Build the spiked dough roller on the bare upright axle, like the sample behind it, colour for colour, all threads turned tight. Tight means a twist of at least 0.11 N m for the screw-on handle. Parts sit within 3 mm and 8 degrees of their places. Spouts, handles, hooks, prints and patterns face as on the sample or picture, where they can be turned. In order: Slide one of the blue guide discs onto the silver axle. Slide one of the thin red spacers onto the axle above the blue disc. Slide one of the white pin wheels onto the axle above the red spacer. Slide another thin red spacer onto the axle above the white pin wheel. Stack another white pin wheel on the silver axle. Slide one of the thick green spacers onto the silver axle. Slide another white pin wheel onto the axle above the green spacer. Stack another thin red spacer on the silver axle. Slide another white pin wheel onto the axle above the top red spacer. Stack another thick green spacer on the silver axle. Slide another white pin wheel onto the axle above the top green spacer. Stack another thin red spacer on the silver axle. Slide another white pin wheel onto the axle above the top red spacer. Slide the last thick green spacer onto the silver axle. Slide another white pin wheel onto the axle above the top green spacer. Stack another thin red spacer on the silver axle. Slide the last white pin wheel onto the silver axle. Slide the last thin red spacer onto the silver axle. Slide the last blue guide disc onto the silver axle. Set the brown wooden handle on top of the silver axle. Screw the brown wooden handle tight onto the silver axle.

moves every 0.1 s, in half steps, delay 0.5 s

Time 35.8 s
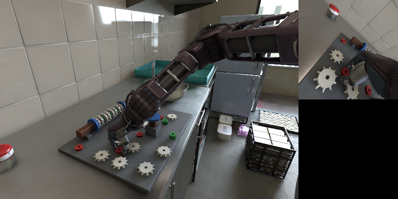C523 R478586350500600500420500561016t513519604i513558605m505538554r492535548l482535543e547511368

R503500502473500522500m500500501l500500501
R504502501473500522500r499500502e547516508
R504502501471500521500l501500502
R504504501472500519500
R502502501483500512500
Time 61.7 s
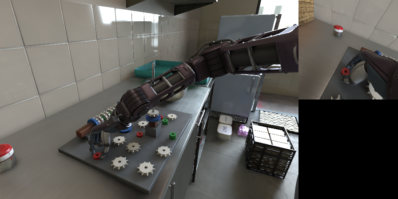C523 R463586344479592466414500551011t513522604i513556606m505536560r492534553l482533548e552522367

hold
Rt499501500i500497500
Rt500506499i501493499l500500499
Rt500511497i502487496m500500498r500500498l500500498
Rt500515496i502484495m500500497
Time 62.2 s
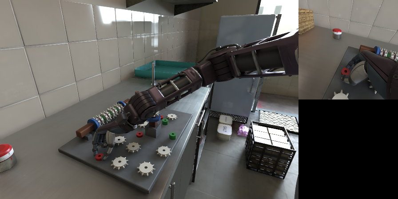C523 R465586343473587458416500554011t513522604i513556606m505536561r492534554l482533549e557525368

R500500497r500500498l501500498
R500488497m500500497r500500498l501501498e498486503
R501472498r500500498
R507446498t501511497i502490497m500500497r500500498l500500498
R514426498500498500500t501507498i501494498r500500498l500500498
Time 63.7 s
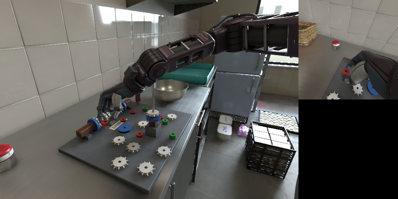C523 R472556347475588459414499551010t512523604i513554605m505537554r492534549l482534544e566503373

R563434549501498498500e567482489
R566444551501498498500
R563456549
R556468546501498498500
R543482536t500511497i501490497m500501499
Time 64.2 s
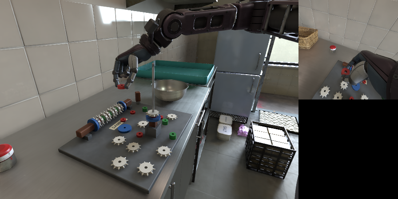C523 R484533357478589459412500548010t513523604i513554605m505537553r492535548l482535543e582492373

R530496523t500507498i501494498
R515502509m500500501
Rr500500501
R498500499l500499501
hold
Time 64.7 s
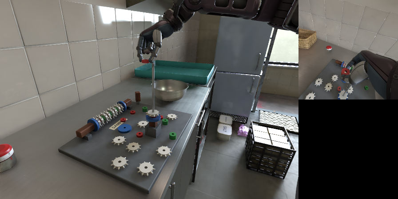C523 R501520370479589460411500546010t513523604i513554605m505537553r491536547l482535543e597491370

hold
R500502497
R501504496
R501508496
R500508497
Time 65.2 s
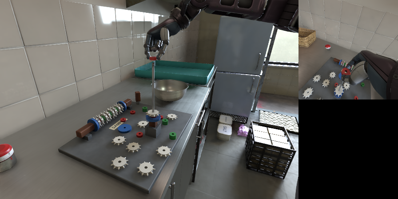C523 R505520374479589460411500546010t512523604i513555605m505538554r491536548l482535543e600492369

R500508497
R500508497
hold
hold
hold
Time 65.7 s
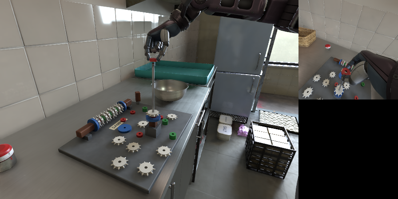C523 R505521374479589460411500546010t512523604i513555605m505538554r491536548l481534544e600492369

hold
hold
R498500496
hold
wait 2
R500516497
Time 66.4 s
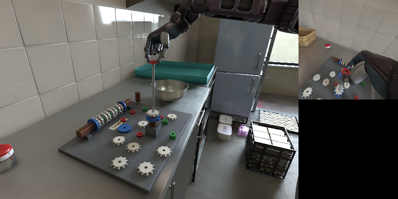C523 R505522374479589460411500546010t512523604i513555605m505538554r491536548l481534544e601493369

R498538499
R498562499
R500580497
R500592497e502522501
R500596497e499520502
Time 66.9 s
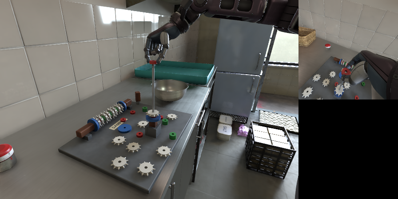C523 R505522374479589460411500546010t512523604i513555605m505538554r491536548l481534544e601493369

R500596497
R500590497t501507499m500500501
R500574500
R498558499
R500540497
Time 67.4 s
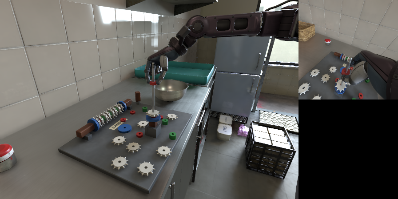C523 R505541374479589460411500546010t512523604i513555605m505538554r491536548l481534544e601498370

R500526497
R500512497
hold
hold
hold
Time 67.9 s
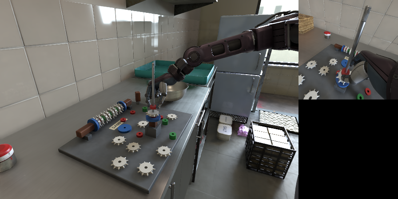C523 R505561374479589460411500546010t512523605i513555605m505537555r491536548l481534544e598504371

R500496497t500504499i500497499
R500494497t500501500i500499500
R501488498t500498500i500502500
R503484502t500495500i500504500
R517480511500506500500t500489500i500511500m500500502r500500501l500500501
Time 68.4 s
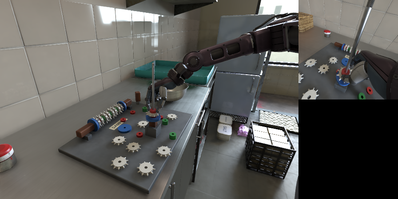C523 R505564374479589460411500546010t512523605i513555605m505537555r491536548l481534544e598505371

R534478519500512500500t500489500i500511500m500499504l500500502
R551480509500518500500m500500505r501498503l500499503
R559486493502520501500i500503500m500500505r500498504l500500503
R553496465500516500500t501499500m500500504r500499502
R537506440500508500500r500500502l501500501
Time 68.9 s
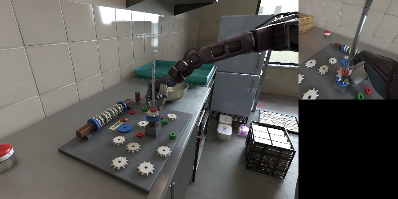C523 R506561375479589460411500546015t512520605i513558605m505538555r491536548l481534544e599504371

R510514422r500500502l501500501
R482520418
R450522424498504499500r500500502l500500501e449502526
R426520432498512499500
R406518445500520500500
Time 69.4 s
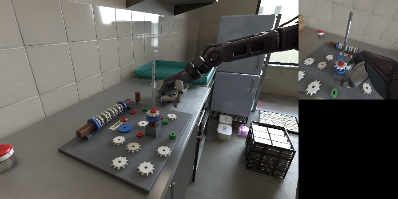C523 R518558373473589463419500559029t512510605i513568605m505537562r491534552l481534548e612504365

R397520460500528500500r500500501
R398522479500534503500
R404526497500538503500e386536510
R421530514500538500500
R438534531500538500500
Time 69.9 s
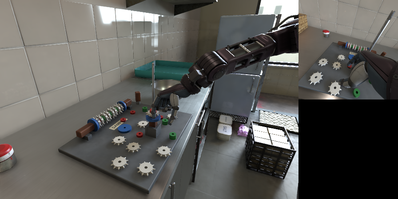C523 R509563354472589465422500563029t513510605i513568605m505537562r492534555l482534549e605505368

R455538539500536500500
R469542540502530501500
R481536531502520501500
R489530517500512500500
R495516506
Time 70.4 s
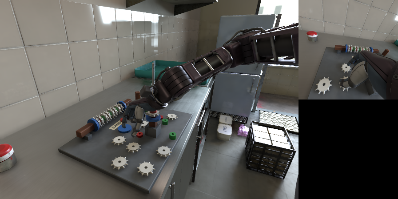C523 R485570353463589475445500583029t513510605i513568605m505537562r492534556l482534549e575514373

hold
hold
R501500498
R498502499
R494510501e493498499
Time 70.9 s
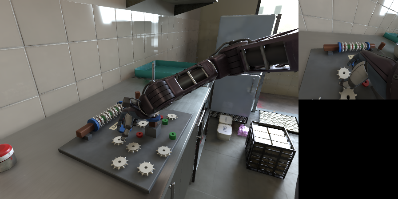C523 R478579361458589482462501592029t513510605i513568605m505537562r492534556l482534549e566522371

R490518503
R491524505
R492526504
R496520502503502500500
R498512499
R500506497500500500500
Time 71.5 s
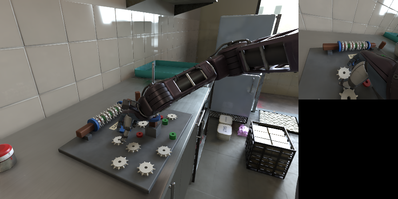C523 R477581361458589482462500593029t513510605i513568605m505537562r492534556l482534549e566522371

hold
hold
hold
Rt500505500i500495500l501499501
hold
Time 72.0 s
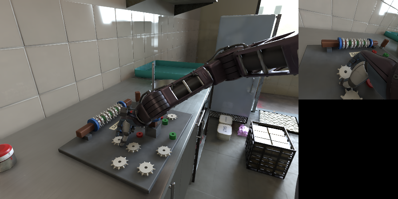C523 R476586363458589484463500593029t513510605i513568605m505537562r492534556l482534549e564525369

Ri500495500
Rt499505500i500495500
Rt499505500
hold
Rt499502500
Rt500507499i501493499m500500499r500500499
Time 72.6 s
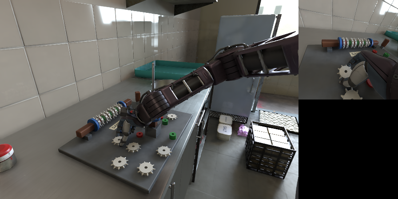C523 R476586362458589483462500593024t513513605i513564605m505537562r492534556l482533550e564525370

Rt500513497i501487497m500500497r500500497l500500498
Rt500516496i501485496
R498492499t500513497i501488497m500500497
R498478499t500510498i501491498m500500497r500500498l501500498
R498454496502494501500t500508499i501493499r500500498
R495432494500488500500m500500497r500500498l500500498e507454513
R492412491500482500500r500500498l500500498
R489400489500478500500
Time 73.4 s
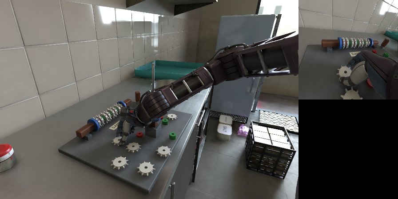C523 R476586363458589483463500593019t513516605i513559605m506537560r492534554l482533548e564525369

R490394490500474500500
R493392492500472500500e518430509
R502394497500472500500e524430508
R513394503500474500500
R527398508500474500500
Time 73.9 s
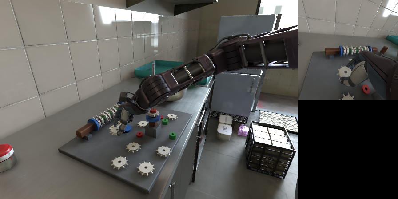C523 R475573362459589480456500590019t513516605i512560605m506537556r492533551l482533546e565517372

R536402513500476500500t500507499r500501499l500501500
R544406519500476500500t500508499i501491498
R551412522501476498500
R562422525501474498500i501492499r499501499l500501499
R572438528500472500500t501510498i502491498
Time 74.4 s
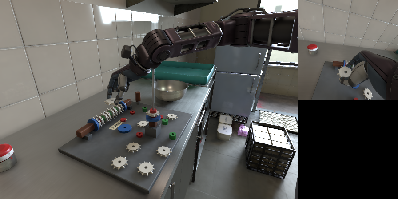C523 R475546361465589471436500577019t513516605i512560605m506537555r492533550l482533545e571500374

R575460530500474500500t501511498i502489498m500501499
R571486530498478499500t501512498i502488497m500501498r500501499l500500499
R556504523498482499500t501513498i502487497
R539512515t500512498i501489497r500501499
R522510507501496498500t500507499i500493499
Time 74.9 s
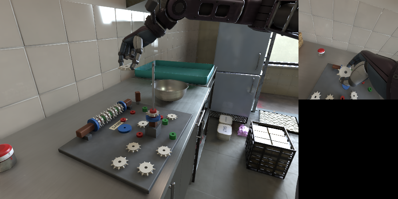C523 R487523366472589465421500561019t513516605i512559605m506537555r492534549l482534545e585492373

R510508500501498498500m500500501
Rt501507499r500500501l501500501
Rt501506499m500499502
Ri501494499r500499502l501500502
R497500498t500505499m500499502
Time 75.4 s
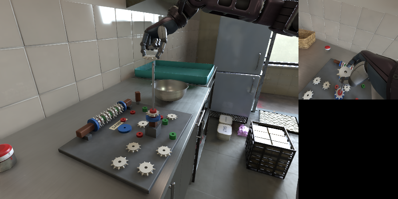C523 R504519373478589460412500547019t513516605i513559605m506538553r491536548l482535543e599495370

R497504498l500499501
R497506498r500500501
R497508498
R498508499t500507499i501493498
R500508497
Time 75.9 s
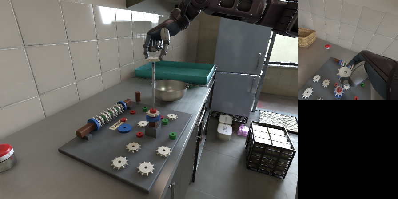C523 R505520374479589460411500546020t513516605i512560606m506537555r491536549l482535544e600495370

Rt500508499r500500499
R500502497i501493499m500501499l500501499
Rt501508499
Ri501492499
hold
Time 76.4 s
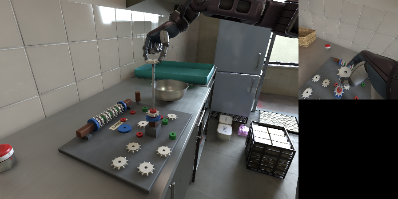C523 R505522374479589460411500546020t513516604i512559606m506537556r492535550l482534545e600496370

R500508497
R500524497
R500546497e510508497
R500566497
R500582497
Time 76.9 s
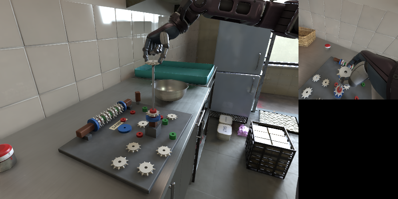C523 R505522374479589460411500546020t513516604i512560605m506538555r492535550l482534545e600496370

R500592497
R498592499
R500588497
R500578497
R500562497
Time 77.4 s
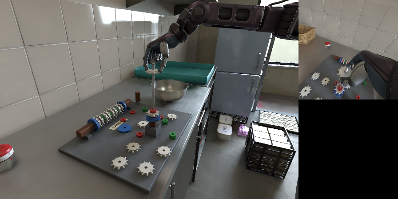C523 R505531374479589460411500546020t513516605i512559606m506538555r492535550l482534545e601498370

R500546497
R500530497e493500502
R500516497e497500500
hold
hold
